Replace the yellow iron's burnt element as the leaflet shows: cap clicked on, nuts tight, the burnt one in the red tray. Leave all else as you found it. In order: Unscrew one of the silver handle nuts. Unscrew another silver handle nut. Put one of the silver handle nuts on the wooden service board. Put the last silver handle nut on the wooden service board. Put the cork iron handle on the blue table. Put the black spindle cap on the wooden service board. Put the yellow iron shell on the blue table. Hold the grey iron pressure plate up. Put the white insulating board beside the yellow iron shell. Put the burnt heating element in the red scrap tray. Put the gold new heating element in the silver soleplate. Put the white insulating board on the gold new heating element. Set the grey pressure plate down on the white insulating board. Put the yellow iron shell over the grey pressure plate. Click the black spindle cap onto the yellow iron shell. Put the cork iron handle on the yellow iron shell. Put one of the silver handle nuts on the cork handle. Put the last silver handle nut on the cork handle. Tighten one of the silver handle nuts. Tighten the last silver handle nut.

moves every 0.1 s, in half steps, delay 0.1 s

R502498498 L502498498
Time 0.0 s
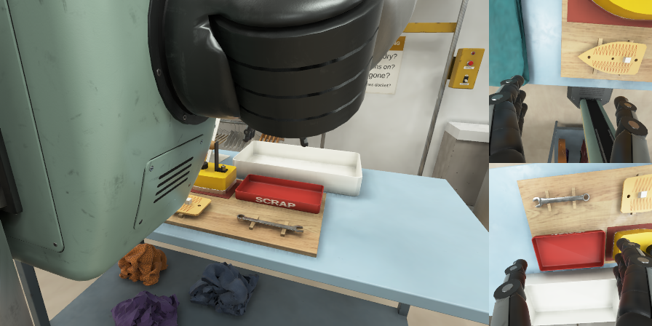C522 R526554429499600499405500533126t500425645i523574647m500574647r477574647e562459367 L425558428500600500594500467126t500576645i523426647m500426647r477426647e361454404

B500505501
B499517503
B499532505
B498544506
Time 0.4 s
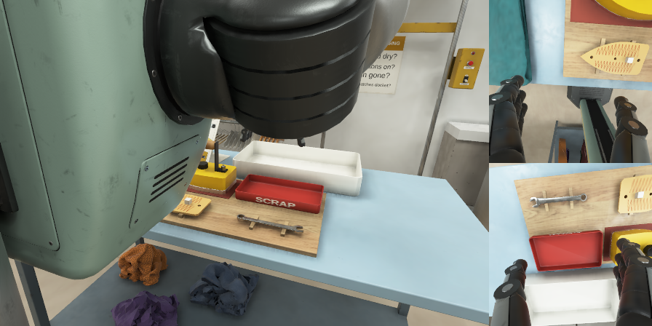C522 R522554430499600500405499532126t500425645i523574647m500574647r477574647e559459368 L422557429499600500595501467126t500576645i523426647m500426647r477426647e358454405

B498551508
R490498500 B497551508
B498546507
B498535505
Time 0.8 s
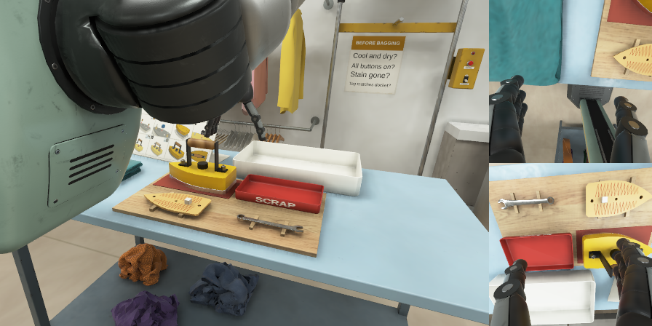C522 R496553439500600499405500530126t500425645i523574647m500574647r477574647e538459376 L396558435500600500595500470126t500576645i523426647m500426647r477426647e336454408

L509496494 B499519503
hold
hold
hold
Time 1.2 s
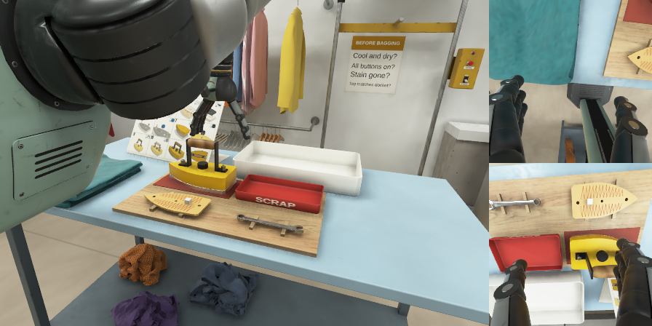C522 R489554440500600499404500529126t500425645i523574647m500574647r477574647e528460379 L389558436500600500595500470126t500576645i523426647m500426647r477426647e326454410

hold
hold
hold
hold
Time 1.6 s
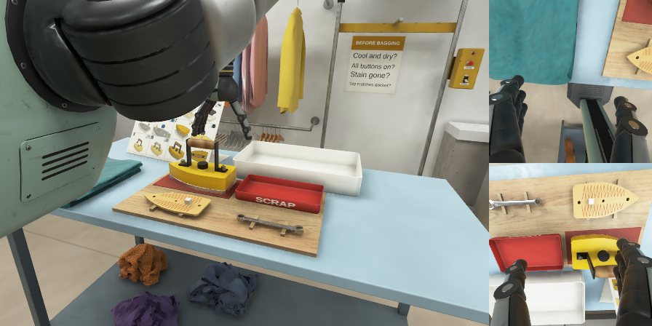C522 R489554440500600499404500529126t500425645i523574647m500574647r477574647e528459380 L389558436500600500596500470126t500576645i523426647m500426647r477426647e326454410

hold
hold
E492499
E471495
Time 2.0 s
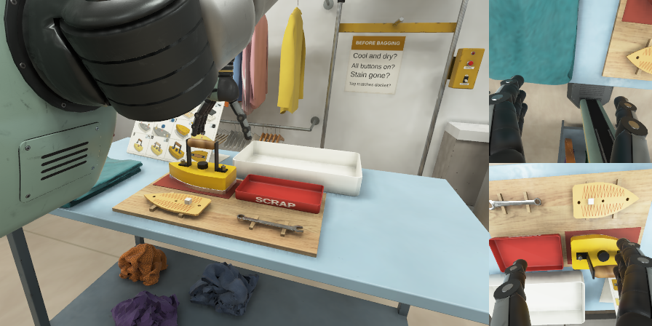C522 R490554440499600499404500529126t500425645i523574647m500574647r477574647e528459380 L389558436500600500595500470126t500576645i523426647m500426647r477426647e326454410

E448490
E436488
E447490
hold
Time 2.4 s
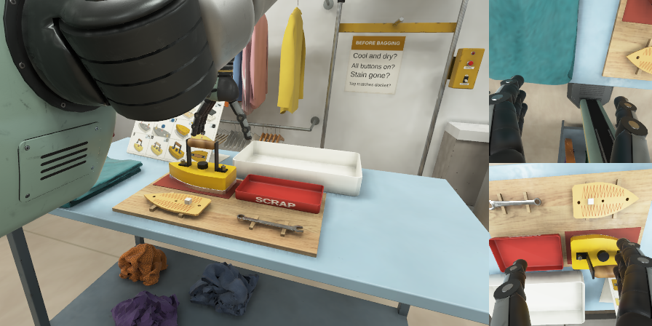C522 R490554440499600499404500529126t500425645i523574647m500574647r477574647e528459380 L389558436500600500595500470126t500576645i523426647m500426647r477426647e326454410

hold
hold
hold
hold
hold
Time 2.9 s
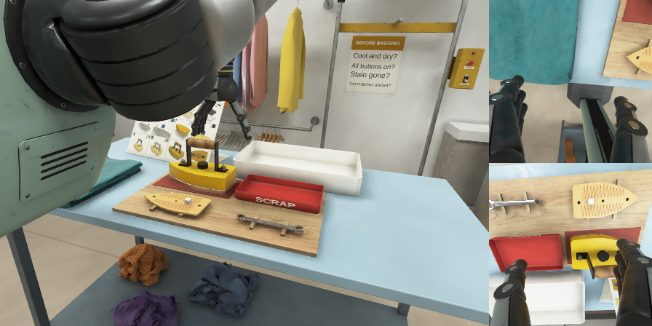C522 R490554440499600499404500529126t500425645i523574647m500574647r477574647e528459380 L389558436500600500595500470126t500576645i523426647m500426647r477426647e326454410

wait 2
L497498499500498500500
L494496501502496499500
L489494505502492499500
L486492507502490499500e491498491
L480490510502486499500e487496487
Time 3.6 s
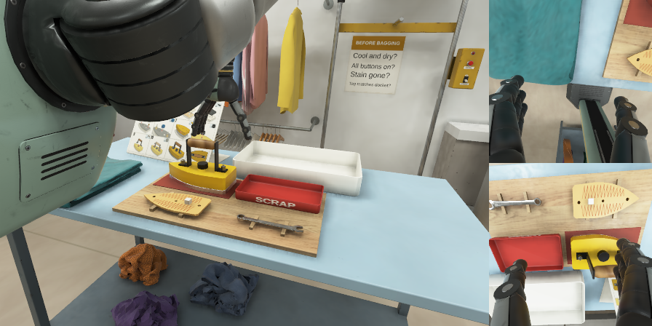C522 R490554440499600499404500529126t500425645i523574647m500574647r477574647e528459380 L388557437500600501596500473126t500576645i523426647m500426647r477426647e324455409

L477488512503484496500e482498482
L473488514503482496500e478500482
L470488515503478496500e477502480
L467488514503476496500e473506478
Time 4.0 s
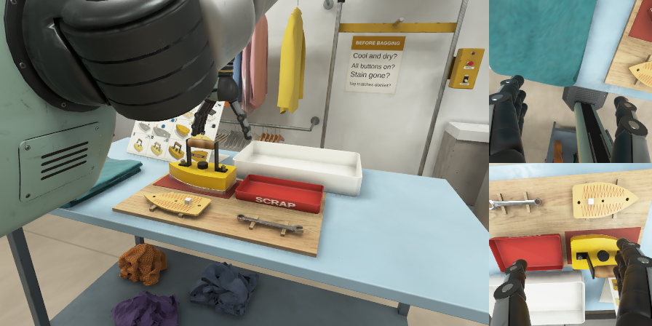C522 R490554440499600499404500529126t500425645i523574647m500574647r477574647e528459380 L383555440503600502599498485126t500576645i523426647m500426647r477426647e320455405

L465486515502474495500e469506473
L463486515503472492500e467508470
L460488514503470492500e465512471
L459490512500468491500e465518471
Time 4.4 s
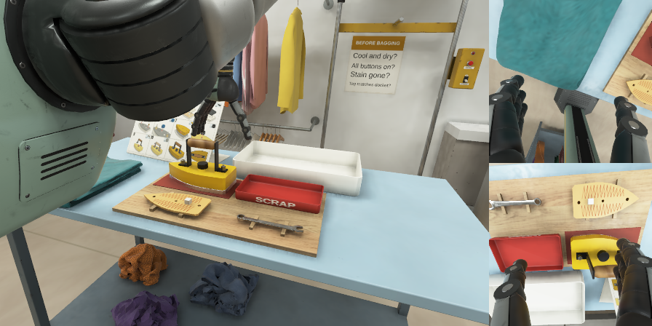C522 R490554441499600499404500529126t500425645i523574647m500574647r477574647e528459380 L375553444507600505600493504126t500576645i523426647m500426647r477426647e312456398

L461492511499468489500e464522469
L462496508498466487500e463526467
L465500506497466486500e464528469
L469502505496466484500e462536470
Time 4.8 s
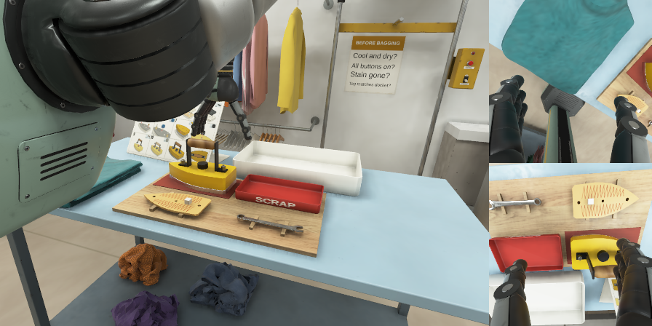C522 R490554440499600499404500529126t500425645i523574647m500574647r477574647e528460380 L366552446514599507595485528126t500576645i523426647m500426647r477426647e304462390

L472506503495466482500e463544472
L479510502493466481500e468546476
L487514500492468479500e472550480
L496518497490470480500
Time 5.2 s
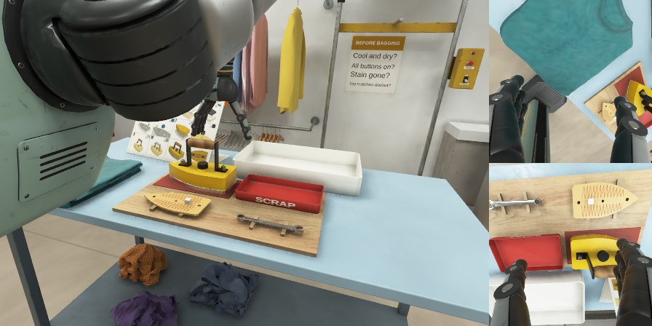C522 R489554440499600499404500529126t500425645i523574647m500574647r477574647e528460380 L360553448526596508581474552126t500576645i523426647m500426647r477426647e295472383

L505520497489472479500
L513522498486474478500e480568497
L524524499486478478500e488572506
L533526499484480477500e493570513
